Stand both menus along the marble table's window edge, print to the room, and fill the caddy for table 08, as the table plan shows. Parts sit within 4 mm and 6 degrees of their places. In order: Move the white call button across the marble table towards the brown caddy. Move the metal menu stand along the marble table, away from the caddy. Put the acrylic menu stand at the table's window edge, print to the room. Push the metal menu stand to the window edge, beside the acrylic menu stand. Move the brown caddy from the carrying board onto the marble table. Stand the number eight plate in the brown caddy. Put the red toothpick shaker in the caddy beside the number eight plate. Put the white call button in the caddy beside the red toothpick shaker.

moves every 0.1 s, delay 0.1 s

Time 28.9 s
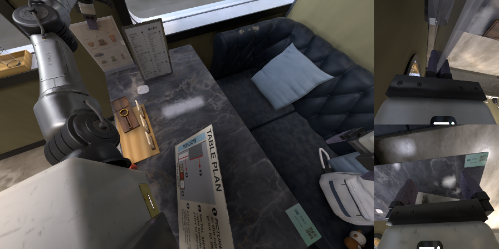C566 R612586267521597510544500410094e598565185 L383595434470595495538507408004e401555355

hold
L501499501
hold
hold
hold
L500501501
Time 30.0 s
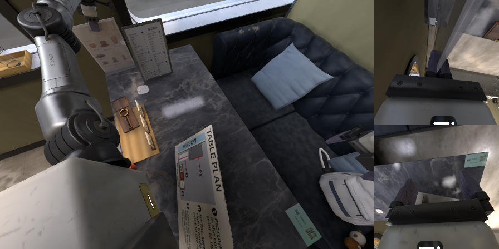C566 R612586267521597510544500410094e598565184 L384598435470595495538507408004e402557356

hold
hold
hold
L500500501500500500540
L500500501500500500540
L500500500500500500540
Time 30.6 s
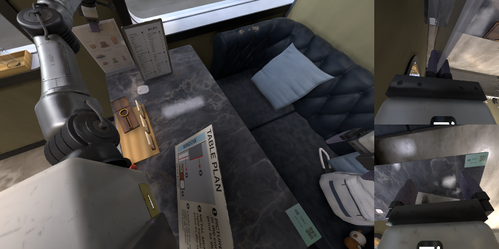C566 R612586267521597510544500410094e598565184 L384598435470595494538507408004e402557356

L500500500501500500540
L500500500500500500534
L500500500500500500500
hold
L500500500
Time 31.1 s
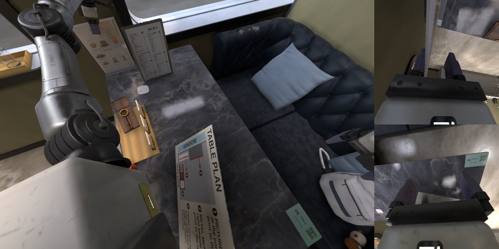C566 R612586267521597510544500410094e598565184 L384598435470595495538507408046e402557355

L500500500500500500527
L499500503502500501500
L498500506504500502500
L497499508505500502500
L496498508505500502500
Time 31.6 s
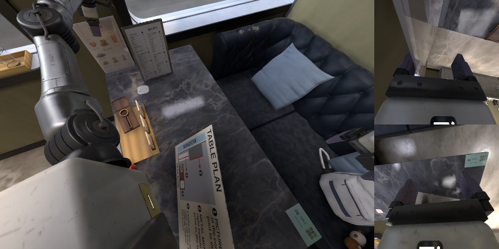C566 R612586267521597510544500410094e598565184 L383598436469595497538510408079e401557355

L496498509506500502500
L496498508506500502500
L498499505
L499500502501500501500
hold
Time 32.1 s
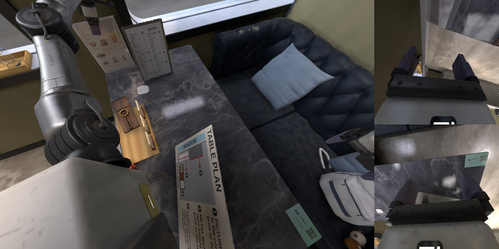C566 R612586267521597510544500410094e598565184 L381597439466594506538519409080e401557355

hold
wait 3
L500500499
hold
hold
hold
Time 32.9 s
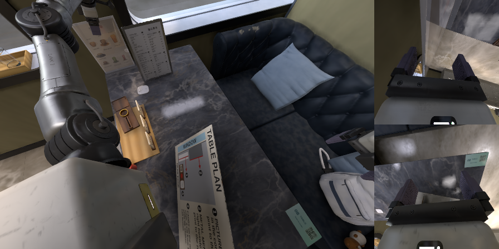C566 R612586267521597510544500410094e598565184 L381597439466594506538519410080e401556355

L500493500
L500485500
L500474500
L499466500
L503470498500499499514
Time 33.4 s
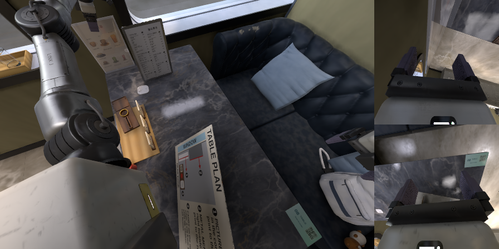C566 R612586267521597510544500410094e598565184 L381592439466594506538519409080e402555355

L510486495500496498500
L515498492501494497500e489493493
L516502491501493497500
L515502490501493496500
L516502491501493496500
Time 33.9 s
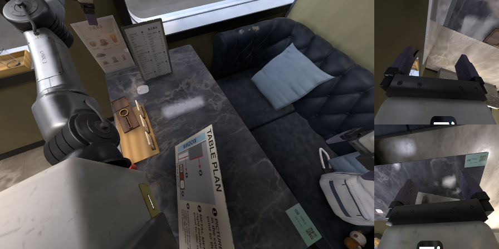C566 R612585267521597510544500410094e598565185 L386584437468595504545519413094e400551354

L520504488501492495500e488490490
L530513481503485492500e482486485
L539521473504479489500e477485479
L545530467507473487500
L548536466509468486500
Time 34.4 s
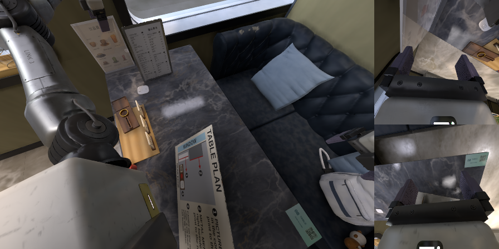C566 R612586267521597510544500410094e598565184 L400589428479598503565516426094e392546347

L549541468511466486500
L549543472513465487500
L549544478515466489500
L548545484515467492500
L548547490514470494500
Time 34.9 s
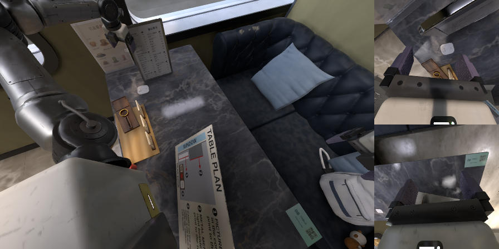C566 R612586267521597510544500410094e598565185 L424610413495598517597509478094e383542339

L548548495513473496500
L546551500512477497500
L543552504510480499500
L536553505508484500500
L529552506506488500500
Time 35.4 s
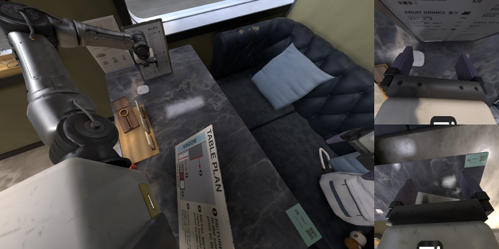C566 R612585267521597510544500410094e598565184 L447636410489593536597502524094e394555351

L519546505504492500500
L510539504503495500500
L503528502
L501518501501499500500
L500509501
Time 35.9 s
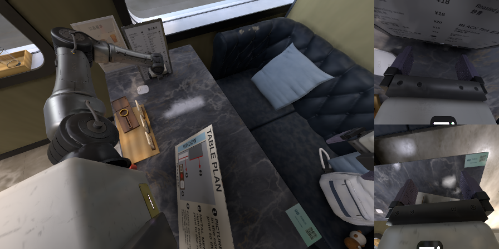C566 R612585267521597510544500410094e598565184 L457658412484590540593500538094e406572358

hold
hold
L498499504
L496499508500499500500
L495499512
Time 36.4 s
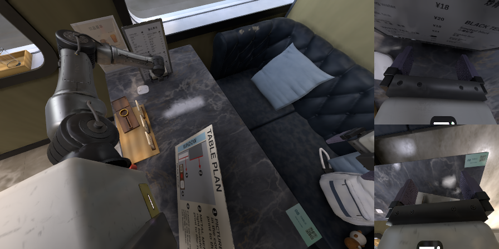C566 R612586267521597510544500410094e598565184 L456660413484590540593500538094e406573358

L495499514
L493499516
L491499519
L487500528
L485500533
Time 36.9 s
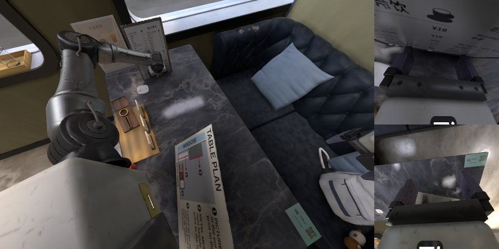C566 R612585267521597510544500410094e598565185 L454659420484590540592499539094e407574359

L484500535
L484500535
L484500534
L484500534
L487500530
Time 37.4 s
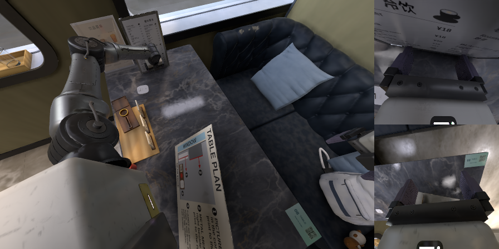C566 R612585267521597510544500410094e598565185 L447660436483590540592500539094e412579360

L489500525
L492500518
L494500513
L496500508
hold
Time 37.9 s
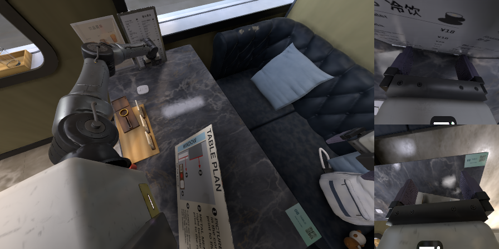C566 R612585267521597510544500410094e598565185 L442659447483590540592500539094e418585361

L499501502
hold
hold
L499500501
L497500502
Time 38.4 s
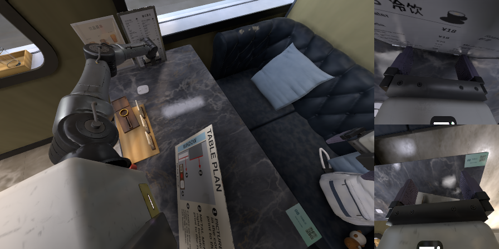C566 R612585267521597510544500410094e598565185 L442660448483590540592500539094e419585361

L496500502
L496500502
hold
L498500501
hold
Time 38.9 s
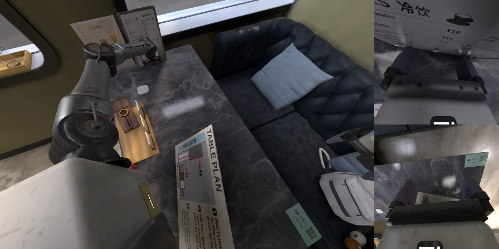C566 R612585267521597510544500410094e598565184 L440659449483590540592500539094e419586361

hold
L502499495501500501460
L505497491503501502460
L513489495509503504460
L522479504517505506500
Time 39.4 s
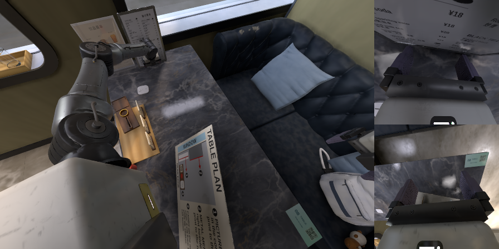C566 R612586267521597510544500410094e598565184 L442659447482588543593500538092e417584361

L533472513522507508460e504495503
L539470520524508508460
L541472526522507507460
L538476529519506506460
L531480529514504504460
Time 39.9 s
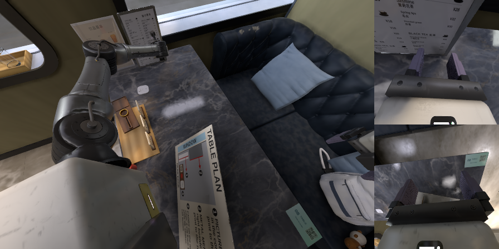C566 R612585267521597510544500410094e598565184 L459645456480563575596500526047e420583362

L524485526511503503460
L515492519508502502466
L508498511505502501500
L503501504502501501500
hold
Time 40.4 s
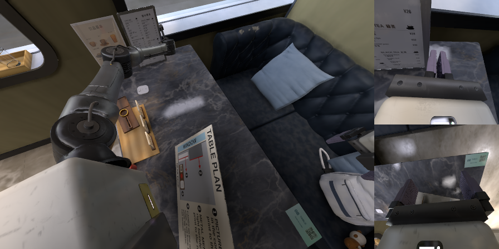C566 R612585267521597510544500410094e598565184 L469639465481550584598500522002e433589363

hold
hold
L498504507501500500500
L496508514
L496510518
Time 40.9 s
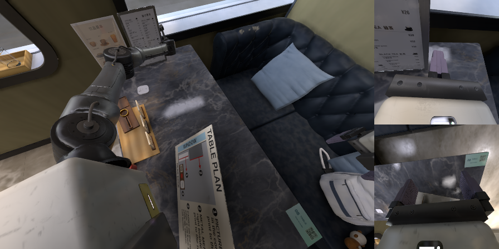C566 R612586267521597510544500410094e598565184 L469641467481550585598500522000e434590363

L496509517
L495507510
L493503503
L493501499
L495500499
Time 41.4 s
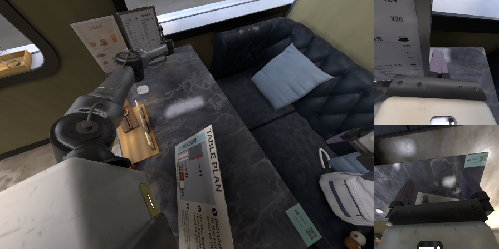C566 R612585267521597510544500410094e598565184 L466644473481549585598500522000e444594363

L496500498
L496500498
hold
hold
hold
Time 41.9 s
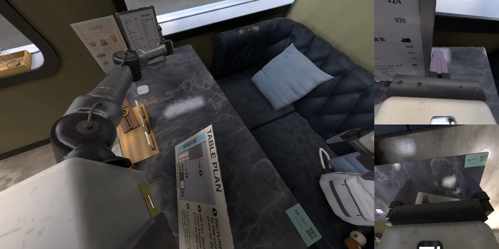C566 R612585267521597510544500410094e598565184 L465644472481549585598500522000e441594363

hold
L502497495
L507494490
L515489480499500499500e479486502
L522487469498500499540
L527489455496501499540
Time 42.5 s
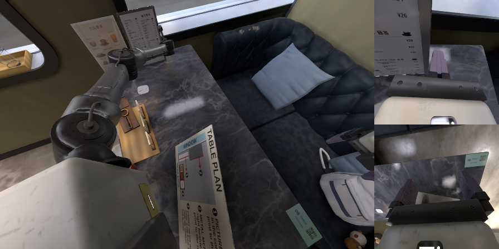C566 R612586267521597510544500410094e598565184 L468642468481550585598500522000e436591363

L530495444492501498540
L531498438489501498540
L531499436486501497540
L532499436484502496540
L532499436482502496540e497492501
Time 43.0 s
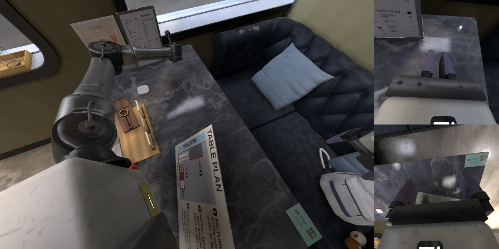C566 R612585267521597510544500410094e598565185 L482638440484562577598500520020e424584363

L533500435480502496537
L533499435479502496500
L533499435478502496500
L533498434478502496500
L533498434478502497500
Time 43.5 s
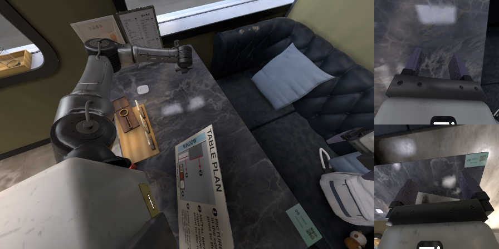C566 R612585267521597510544500410094e598565185 L498637406491585552599500517065e424582363

L533497434479502497500e518505503
L533497434481502497500
L532496434482502497500
L532497433484502497500
L531497435486501498500
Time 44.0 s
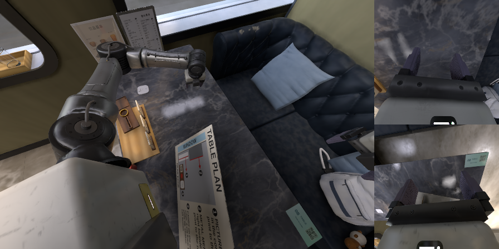C566 R612585267521597510544500410094e598565184 L513636373497598520599500514066e433586364

L529497440489501499500
L525497446491501499500
L520498455494501499500
L516499464496500499500
L511501476e516504498
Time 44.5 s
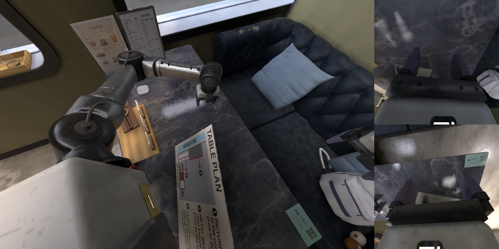C566 R612585267521597510544500410094e598565185 L526634343500600503599500512066e448594363

L507501486498500500500
L503501494
hold
hold
hold
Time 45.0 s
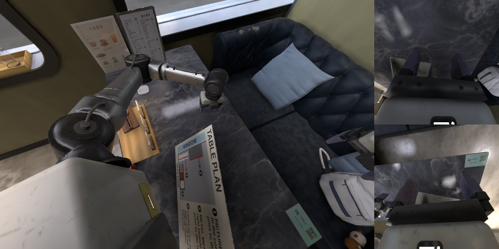C566 R612586267521597510544500410094e598565184 L530635336500600500599500512066e453596362

B499500501
B493501506
B482503517
L497500500 B468504530
B456506541
B446510550
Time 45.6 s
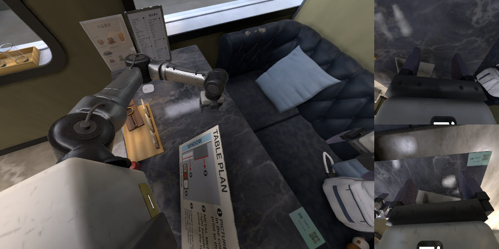C566 R613585267521597510544500410094e598565184 L530635336500600500599500512066e452596362

B440513557
B437516561
B437519561
B440521559
B446521554
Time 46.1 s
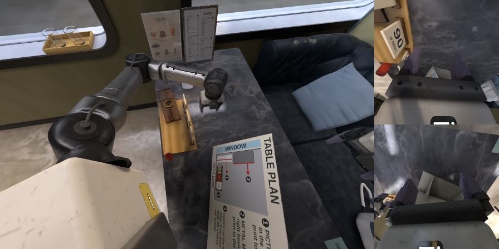C566 R612586267521597510544500410094e598565184 L530635336500600500599500512066e453596362

B455520546
B466517536
B478512524
B490506512
hold
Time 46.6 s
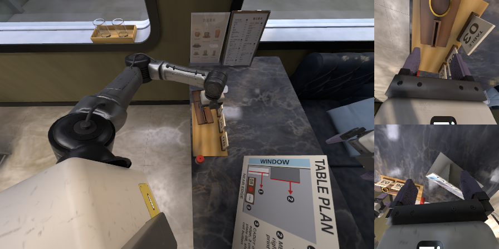C566 R612586267521597510544500410094e599565184 L529635336500600500599500512066e453596362

hold
hold
hold
hold
hold
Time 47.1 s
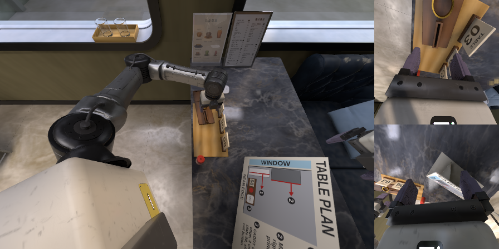C566 R612586267521597510544500410094e598565184 L530635336500600500599500512066e453596362

hold
hold
hold
L499498506
L499498514
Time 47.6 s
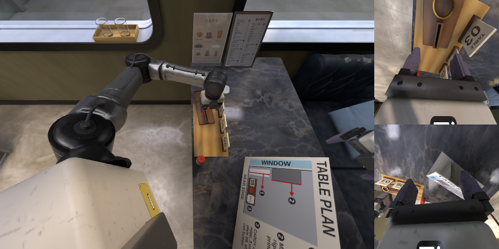C566 R612586267521597510544500410094e598565184 L530635336500600500599500512066e453596362

L497509527
L495523538
L495531538
L496530531
L498524518
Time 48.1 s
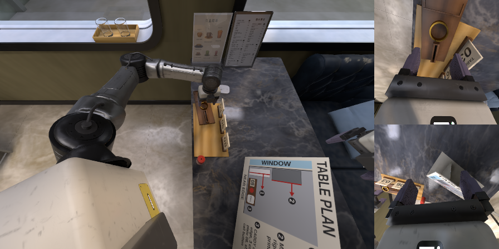C566 R612586267521597510544500410094e598565184 L528642350500600500599500512066e448596363

L499516509501499499500
L500508503
hold
hold
L500500499
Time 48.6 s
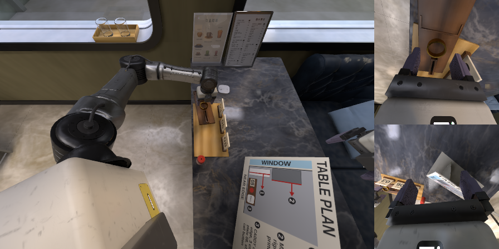C566 R612586267521597510544500410094e598565184 L528649355500600500599500513066e446597362

L500501499
L500506499
L501512499
L501518499500501500500
L500521500500501500472
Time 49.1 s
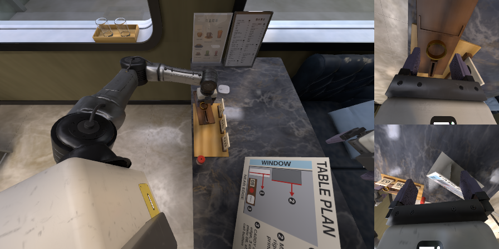C566 R612586267521597510544500410094e598565184 L528653355500600500599500513066e447599362

L500518500
L500513500
hold
L500502500
hold
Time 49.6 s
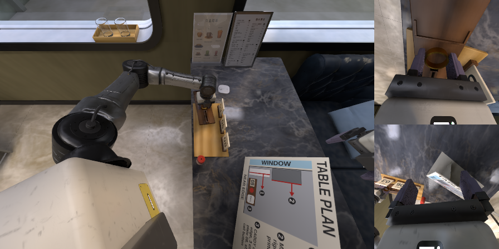C566 R612586267521597510544500410094e598565184 L528659355500600500599500512048e447602360

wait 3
L500495500
L500489500500501500500
L500485503500509500500
L500486506500519500500
L500488511500529500500e500489504
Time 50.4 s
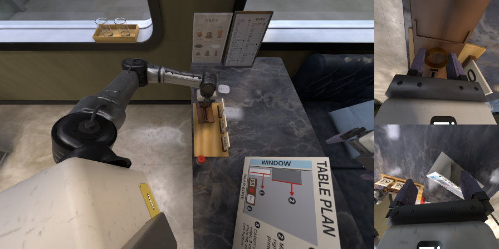C566 R612586267521597510544500410094e598565184 L528655355500600500600500503048e447600361

L499489515500536500500e500486505
L499491521500539500500
L498493525500540500500
L498495528500542500500
L498497529500542500500
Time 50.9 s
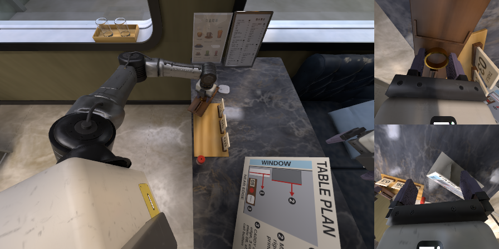C566 R612586267521597510544500410094e598565184 L527651365500600500581500441048e446595363

L498498530501542500500
L498498530501542500500
L498499530501542500500
L498500531500542500500
L498501531500542500500
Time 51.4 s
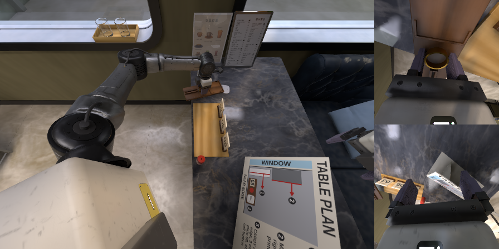C566 R612586267521597510544500410094e598565184 L526650381500600500518500402048e447592364

L498501531500542500500
L498501530501542500500e508495501
L498502531501543500500e510495501
L498503530501542500500e511497500
L499504529500542500500
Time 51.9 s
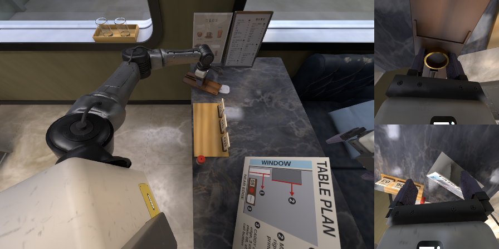C566 R612586267521597510544500410094e598565185 L526651395500600500452500412048e451591364

L499505526500542500500
L498506524500541500500
L498507521501537500500
L499508517501533500500
L500509511501527500500
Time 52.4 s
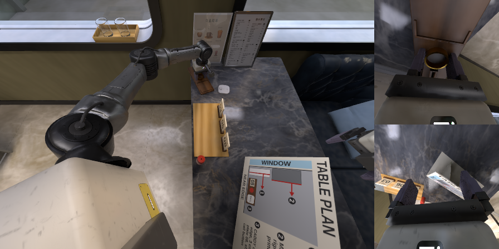C566 R612586267521597510544500410094e598565184 L525655409500600500404500472048e459592363

L500508506500521500500
L500506503500514500500
L500504502500508500500
L500502501500504500500
L500500500
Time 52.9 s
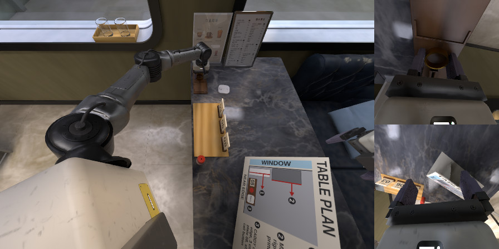C566 R612586267521597510544500410094e598565185 L525659412500600500400500500048e463593362

hold
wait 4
L501499501
hold
hold
hold
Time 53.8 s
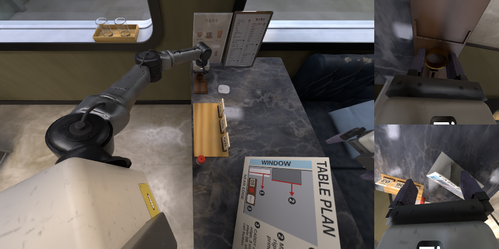C566 R612586267521597510544500410094e598565184 L525659412500600500400500501048e463593362

L499502499500501500500
L499504498
L499506498
L500506499
L500505500
L500503501
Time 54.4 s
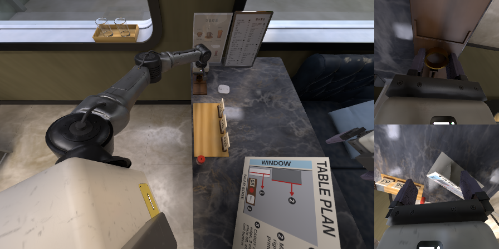C566 R612586267521597510544500410094e598565184 L525661411500600500400500502048e463594361

hold
L500501500
hold
hold
L500501500500500500515
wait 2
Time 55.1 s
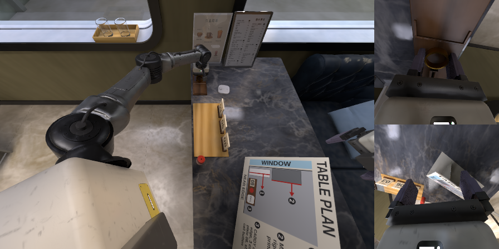C566 R612586267521597510544500410094e598565184 L525662411500600500400500502048e464595361

hold
hold
hold
L500496500
L500490500
